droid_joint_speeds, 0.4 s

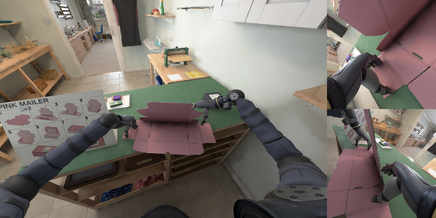R joints 21 54 -7 101 95 -74 -22, 495 -290 96, -8 36 -93, 73 66 19, 85, tips 14 -4 124, 21 96 125, 4 97 125, -13 98 122, -28 97 106. L joints 52 31 -61 101 37 -71 33, 571 71 16, 4 4 -100, -89 45 -2, 81, tips 13 3 124, 20 -93 125, 4 -91 125, -13 -94 122, -27 -95 107. Torso joints 678. Base. Head -14 42. Camera 127 -21 547, 72 -18 -67, -24 -97 0

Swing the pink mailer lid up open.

[0.13, -0.01, -0.13, -0.02, -0.06, -0.16, -0.56, 0.12, 0.000, 0.000, 0.000, 0.000, 0.003, -0.001, 0.000, 0.000, 0.000, 0.000, 0.000, 0.000, 0.000, 0.000, 0.000, 0.00, 0.00, 0.00, 0.00, 0.00, 0.00, 0.00, 0.20, 0.000, 0.000, 0.000, 0.000, 0.000, 0.000, 0.000, 0.000, 0.000, 0.000, 0.000, 0.000, 0.000, 0.000, 0.000, 0.000, 0.000, 0.000, 0.000, 0.00, 0.00]
